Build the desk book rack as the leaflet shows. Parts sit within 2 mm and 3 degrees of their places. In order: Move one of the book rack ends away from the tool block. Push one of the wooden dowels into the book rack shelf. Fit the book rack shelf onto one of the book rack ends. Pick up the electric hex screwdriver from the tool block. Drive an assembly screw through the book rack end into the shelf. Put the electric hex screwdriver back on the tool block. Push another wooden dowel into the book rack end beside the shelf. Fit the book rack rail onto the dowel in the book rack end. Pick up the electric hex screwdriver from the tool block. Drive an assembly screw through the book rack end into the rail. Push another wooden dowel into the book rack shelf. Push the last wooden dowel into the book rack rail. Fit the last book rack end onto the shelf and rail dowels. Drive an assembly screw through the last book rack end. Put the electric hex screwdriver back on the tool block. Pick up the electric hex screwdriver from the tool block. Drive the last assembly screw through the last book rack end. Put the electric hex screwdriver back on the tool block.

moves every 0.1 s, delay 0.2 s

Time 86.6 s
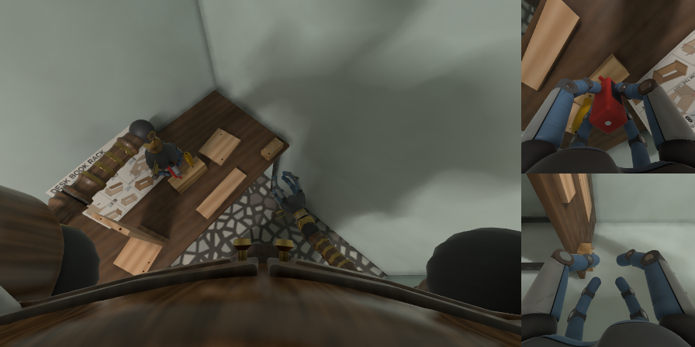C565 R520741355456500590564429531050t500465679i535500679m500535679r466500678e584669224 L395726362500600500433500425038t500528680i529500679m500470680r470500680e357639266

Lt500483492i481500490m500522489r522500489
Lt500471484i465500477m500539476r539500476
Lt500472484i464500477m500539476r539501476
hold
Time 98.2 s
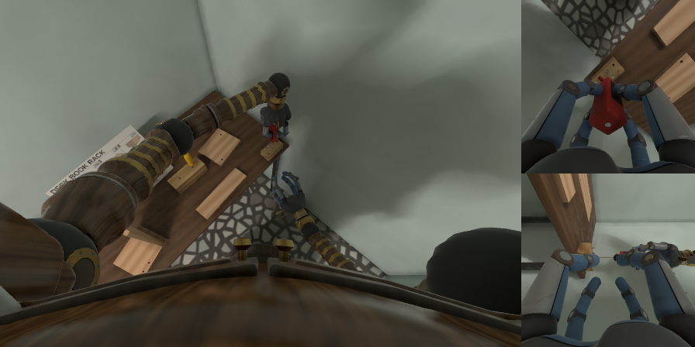C565 R519742355456500590564430531050t500465679i535500679m500535679r466500678e583669224 L512715406499600501434501425034t500526679i526499678m500472679r472499679e435629336

L500497498t499465477
L500498498t499465477
L500500499t499465477
L499502499t499465477
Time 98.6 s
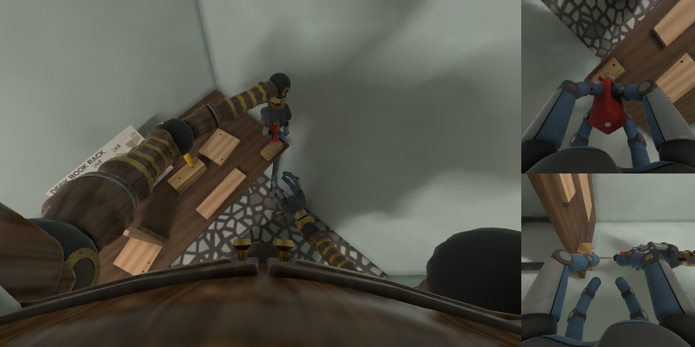C565 R519742355456500590564430531050t500465679i535500679m500535679r466500678e583669224 L512715405499600502434501425034t500526679i526500678m500472679r472499679e435629336

L499502499t499465477
Lt499465477
L499501498t499465477
L500500497t499465477
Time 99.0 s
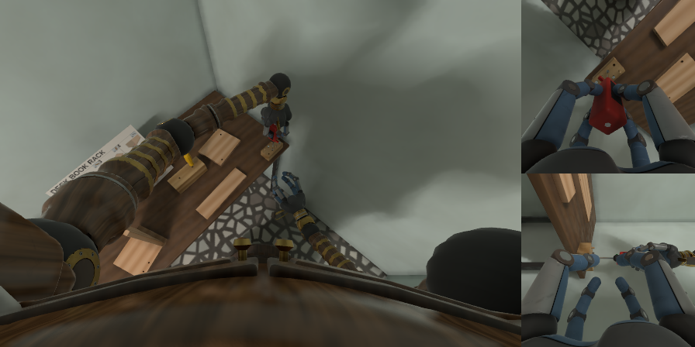C565 R519742355456500590564429531050t500465679i535500679m500535679r466500678e583669224 L512715406499600502434501425034t500525679i526499678m500471679r472499679e435629336

L500500497t499465477
L499499497t499465477
L498499496t499465477
L498499497t499465477
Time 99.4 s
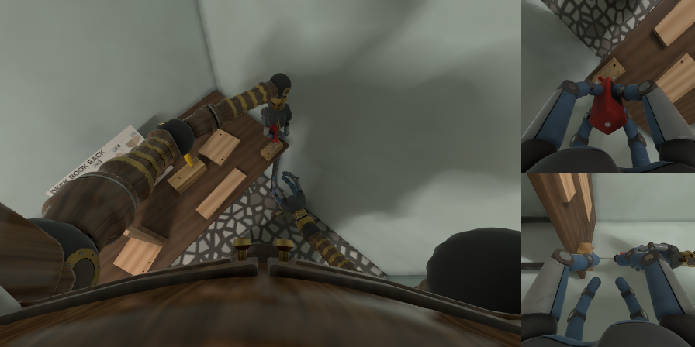C565 R519742355456500590564430531050t500465679i535500679m500535679r466500678e583669224 L512715405499600502434501425034t500526679i526499678m500472679r472499679e435630336

L498498499t499465477
L498498499t498465477
Lt498465477
L499500499t498465477
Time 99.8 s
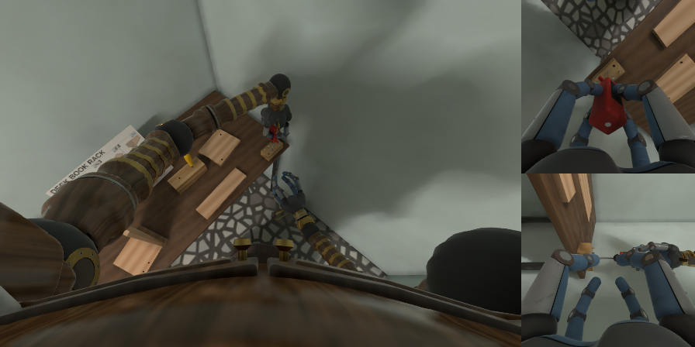C565 R519742355456500590564430531050t500465679i535500679m500535679r466500678e583669224 L512715404499600502434501425034t500526679i526500678m500472679r472499679e434630335

L499501499t498465477
L499502498t498465477
Lt498465477
L499500499t498465477
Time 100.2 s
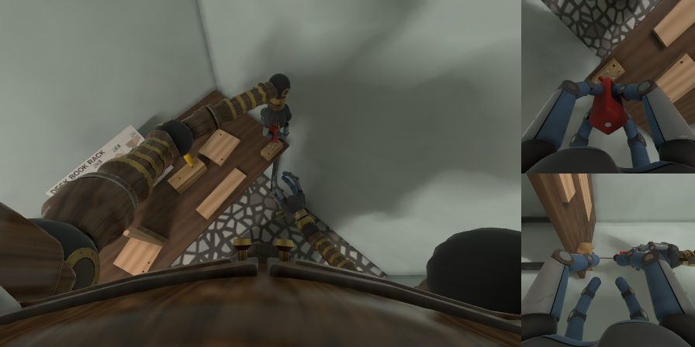C565 R519742355456500590564429531050t500465679i535500679m500535679r466500678e583669224 L512715405499600502434501425034t500526679i526499678m500472679r472499679e434630335

L497500499t498465477
Lt498465477
L498498499t498465477i455501467
Lt498465477
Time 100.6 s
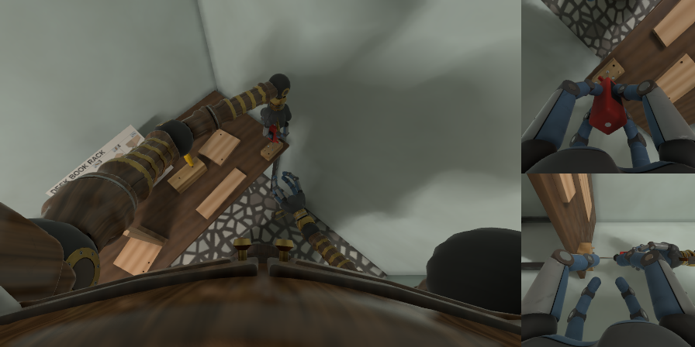C565 R519742355456500590564430531050t500465679i535500679m500535679r466500678e583669224 L511715405499600502434501425034t500526679i526499678m500472679r472499679e434630335

Lt498465477
L498497500t498465477
L498498500t498465477
L499500500t498465477
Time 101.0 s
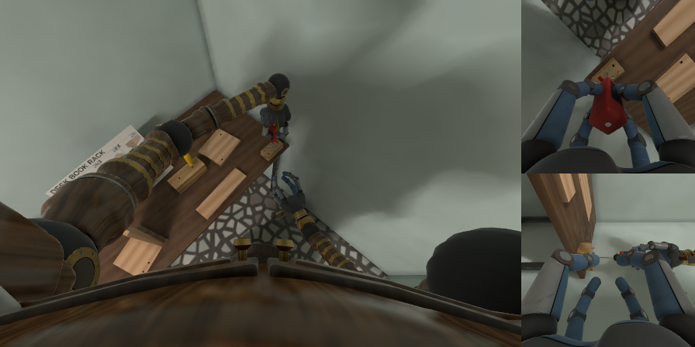C565 R519742355456500590564430531050t500465679i535500679m500535679r466500678e583669224 L511715405499600502434501425034t500526679i526500678m500472679r472499679e434630335

L499501499t498465477r550500461
L499502499t498465477
Lt498465477
L499501499t498465477
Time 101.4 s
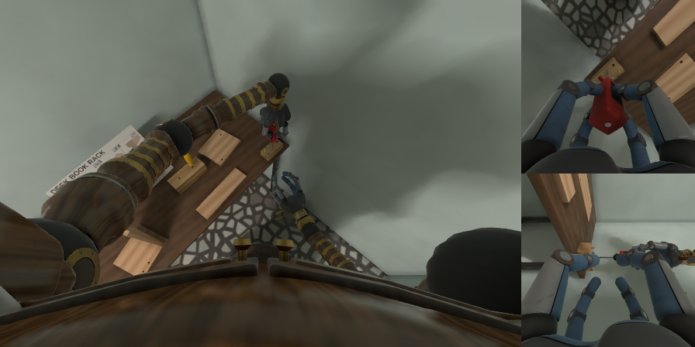C565 R519742355456500590564429531050t500465679i535500679m500535679r466500678e583669224 L511715405500600502434501425034t500526679i526499678m500472679r472499679e434630336

L500500500t498465477
Lt498465477
L500499499t498465477
L500498499t498465477
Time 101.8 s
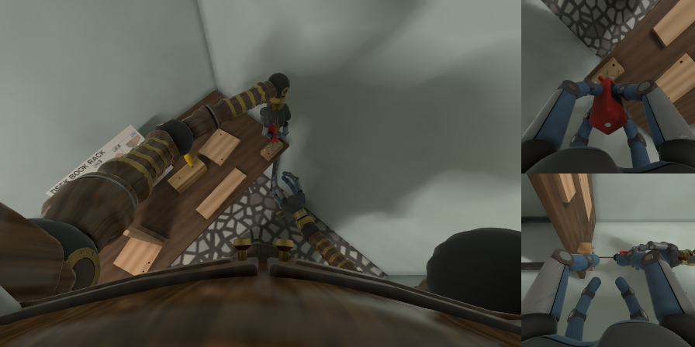C565 R519742355456500590564430531050t500465679i535500679m500535679r466500678e583669224 L512715406499600501434501425034t500525679i526499678m500471679r472499679e435630336

Lt498465477
L500498499t498465477
L501497498t498465477
L500499498t498465477
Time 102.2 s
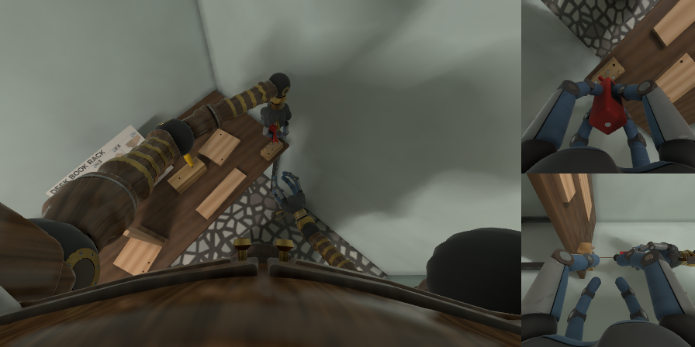C565 R519742355456500590564430531050t500465679i535500679m500535679r466500678e583669224 L512715405499600501434501425034t500526679i526499678m500471679r472499679e435630336

L500500499t498465477
L499501499t498465477
L499502499t498465477
Lt498465477
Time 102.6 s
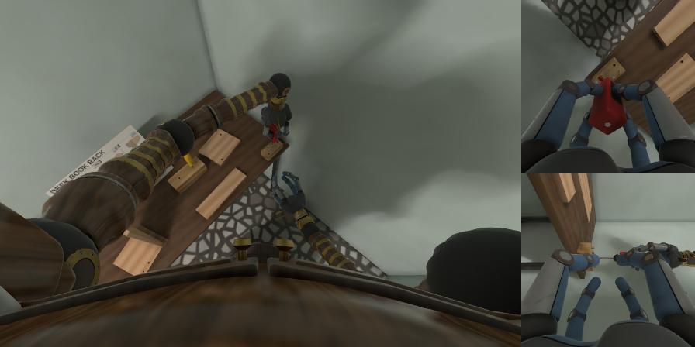C565 R519742355456500590564429531050t500465679i535500679m500535679r466500678e583669224 L512715405499600502434501425034t500525679i526499678m500471679r472499679e435630336

L499501498t498465477
L499500496t498465477
Lt498465477
L498499498t498465477
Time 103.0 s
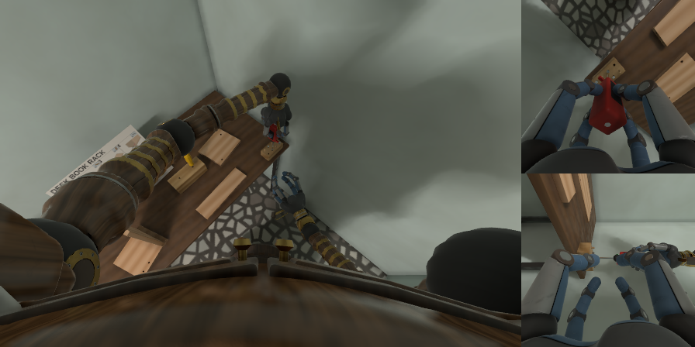C565 R519742355456500590564430531050t500465679i535500679m500535679r466500678e583669224 L512715405499600502434501425034t500526679i526499678m500471679r472499679e435630336

L497498498t498465477
L498499498t498465477
L499498500t498465477
Lt498465477
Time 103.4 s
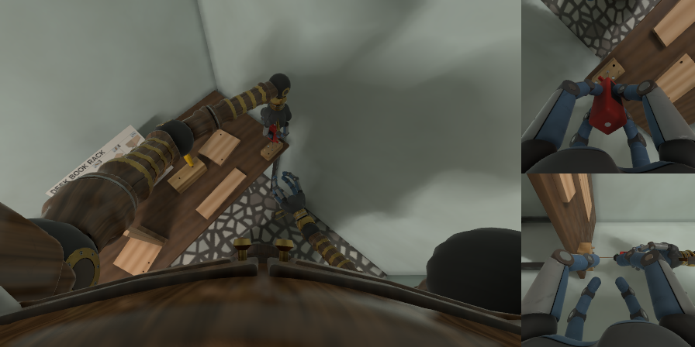C565 R519742355456500590564430531050t500465679i535500679m500535679r466500678e583669224 L512715405499600502434501425034t500526679i526499678m500472679r472499679e434630335

L500498499t498465477
L500500498t498465477
L499501499t498465477
L499502499t498466477i456501467
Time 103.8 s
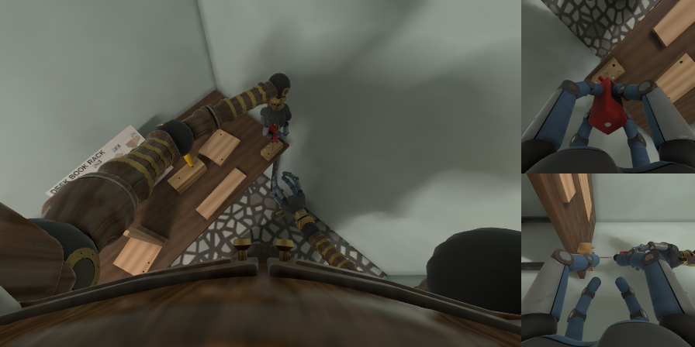C565 R519742355456500590564430531050t500465679i535500679m500535679r466500678e583669224 L512715405499600502434501425034t500526679i526499678m500471679r472499679e435630335

L499502498t498466477
L498501498t498466478
L498500499t498466478
Lt498465477
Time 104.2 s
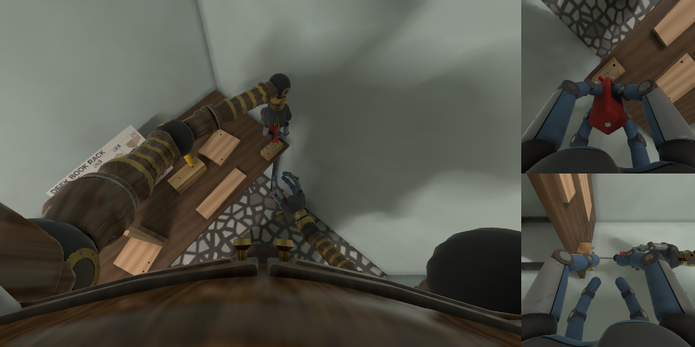C565 R519742355456500590564430531050t500465679i535500679m500535679r466500678e583669224 L512715405499600502434501425034t500526679i526500678m500472679r472499679e435630336

L499499498t498465477
L499498498t498466477
Lt498466477
L499497499t498465477m499551461
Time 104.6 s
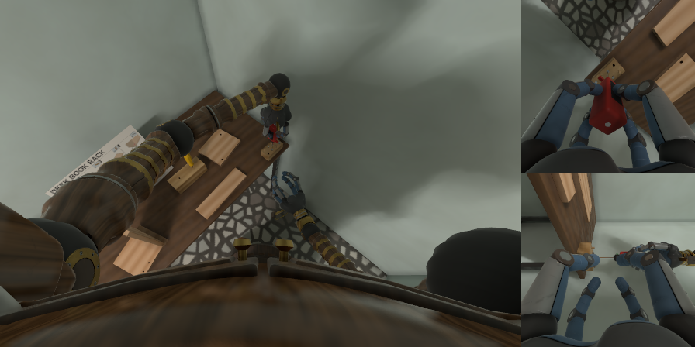C565 R519742355456500590564430531050t500465679i535500679m500535679r466500678e583669224 L512715405499600502434501425034t500526679i526500678m500472679r472499679e434630335

L499498499t498465477r551501460
L499499499t498465477
L500501499t498465477
L500502499t498465477r550501461
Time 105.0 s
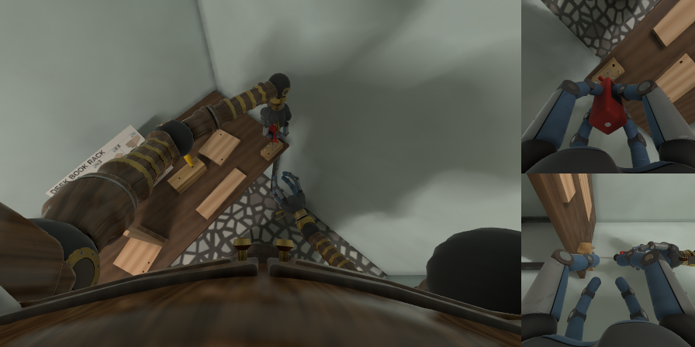C565 R519742355456500590564430531050t500465679i535500679m500535679r466500678e583669224 L512715405499600502434501425034t500526679i526500678m500472679r472499679e434630335

Lt498466477
L498501499t498466478
L498500498t498465477
L499500498t498465477
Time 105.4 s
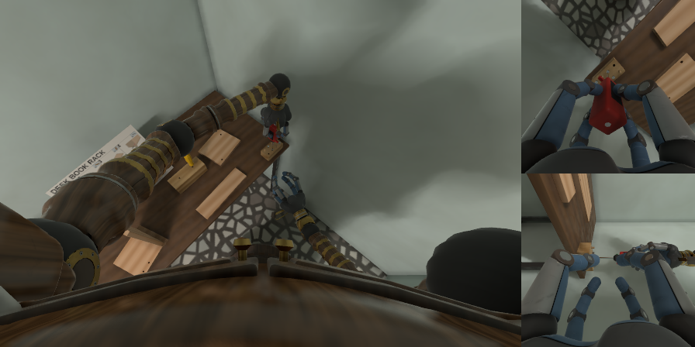C565 R519742355456500590564430531050t500465679i535500679m500535679r466500678e583669224 L512715405499600502434501425034t500526679i526500678m500472679r472499679e435630336

L499500499t498465478
L500498499t498466478i456501468
L500499498t498466478
Lt498465477r551500460
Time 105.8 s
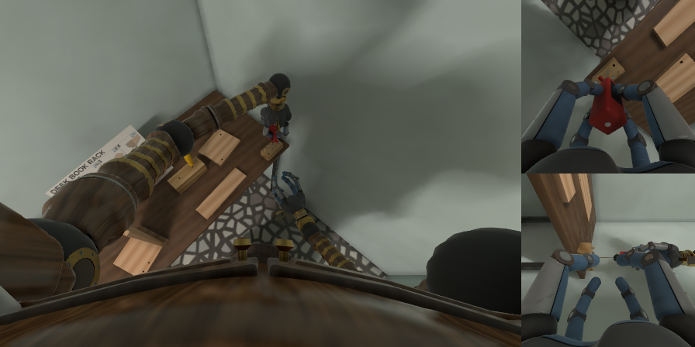C565 R519742355456500590564430531050t500465679i535500679m500535679r466500678e583669224 L512715405499600502434501425034t500526679i526500678m500472679r472499679e435630335

L499497499t498465477
L499498499t498465477r550500461
L499500499t498465477
L499501499t498465477
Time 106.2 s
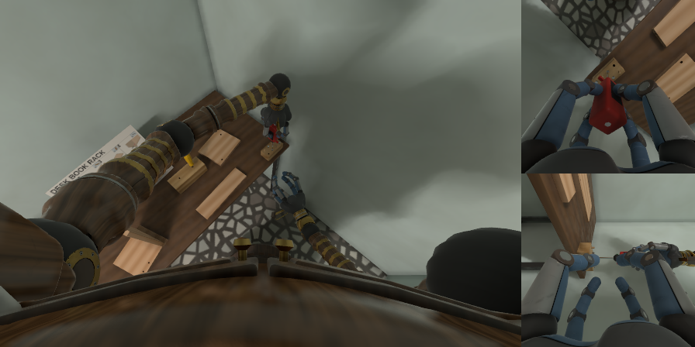C565 R519742355456500590564430531050t500465679i535500679m500535679r466500678e583669224 L512715405499600502434501425034t500526679i527500678m500472679r472499679e435630335

L499502498t498465477
Lt498465478r550501461
L499501499t498465477
L498500499t498465477
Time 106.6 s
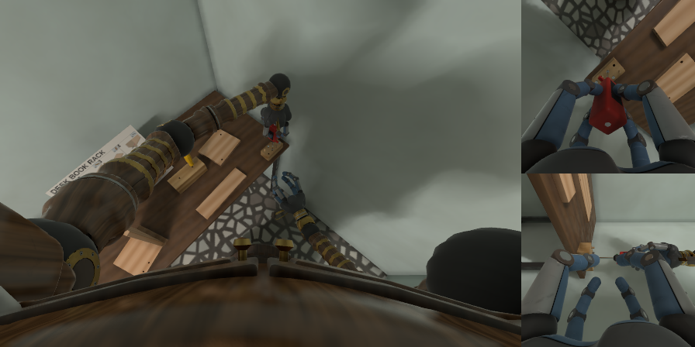C565 R519742355456500590564429531050t500465679i535500679m500535679r466500678e583669224 L512715405499600502434501425034t500526679i526500678m500472679r472499679e435630335

L499500498t498465477
L499499498t498465477
L499498497t498465477
Lt498465477
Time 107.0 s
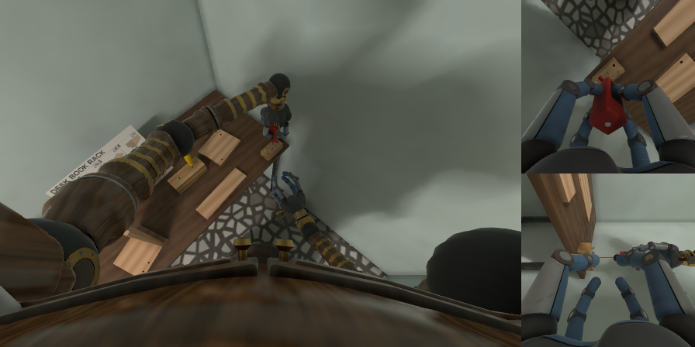C565 R519742355456500590564430531050t500465679i535500679m500535679r466500678e583669224 L512715405499600502434501425034t500526679i526500678m500472679r472499679e435630335

L499497499t498465477
L498497500t498465477
L499499500t498465477r551501460
L499501499t498465477
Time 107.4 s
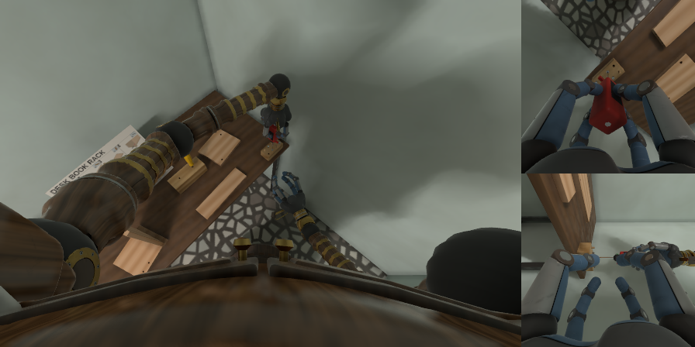C565 R519742355456500590564430531050t500465679i535500679m500535679r466500678e583669224 L512715405499600502434501425034t500526679i526500678m500472679r472499679e434631335

L499502499t498465477r550501461
Lt498465477m498550461
L500502498t498465477
L499501498t498465477
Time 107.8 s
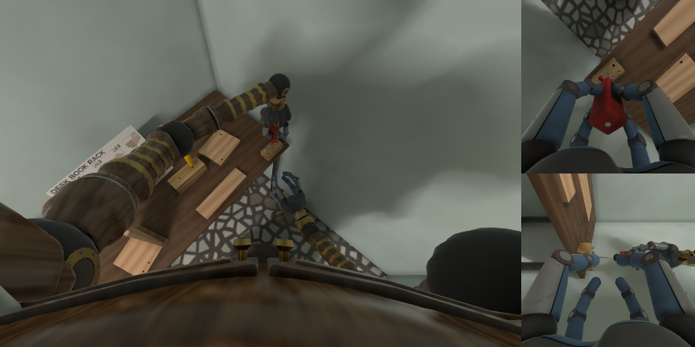C565 R519742355456500590564429531050t500465679i535500679m500535679r466500678e583669224 L512715405499600502434501425034t500526679i526500678m500472679r472499679e435631335

L498500499t498465477r550500462
Lt498465477
L499499499t498465477r550500461
Lt498465477
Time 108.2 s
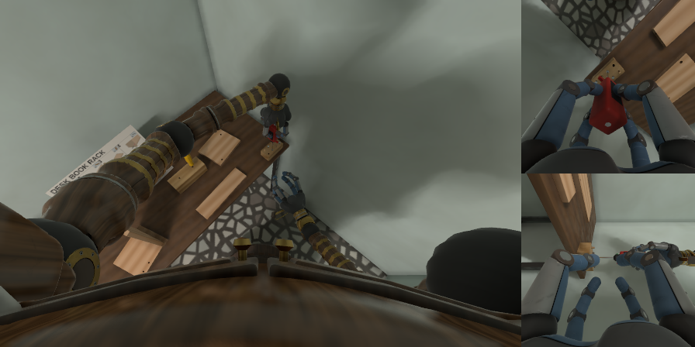C565 R519742355456500590564430531050t500465679i535500679m500535679r466500678e583669224 L512715405499600502434501425034t500526679i526500678m500472679r472499679e435631335

L499498499t498465477
L500497499t498465477
L500498500t498465477
L500499500t498465477
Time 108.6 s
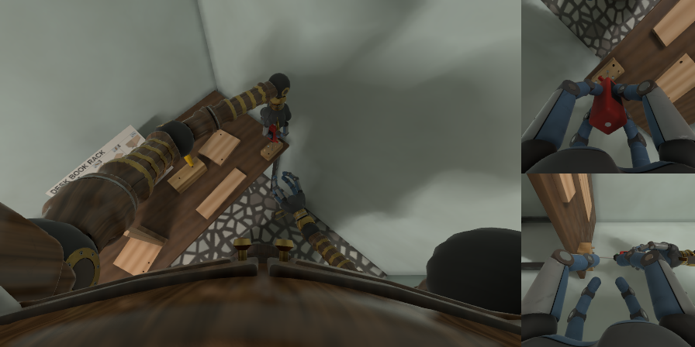C565 R519742355456500590564430531050t500465679i535500679m500535679r466500678e583669224 L512715405499600502434501425034t500526679i526500678m500472679r472499679e435631335

L499500499t498465477
L499502499t498465477
Lt498465477
L499501498t498466477
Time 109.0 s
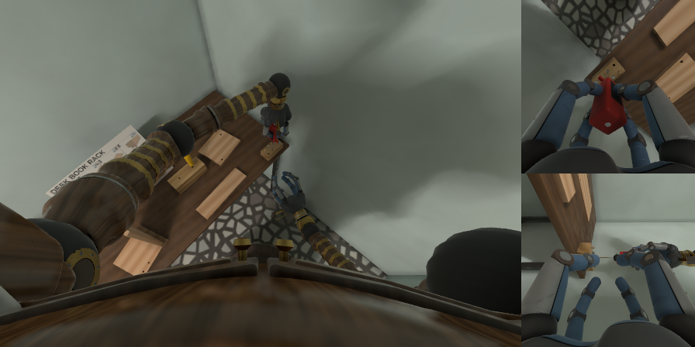C565 R519742355456500590564430531050t500465679i535500679m500535679r466500678e583669224 L512715405499600502434501425034t500526679i526500678m500472679r472499679e435630335

Lt498466477
L499500498t498465477
Lt498465477
L500499499t498466477
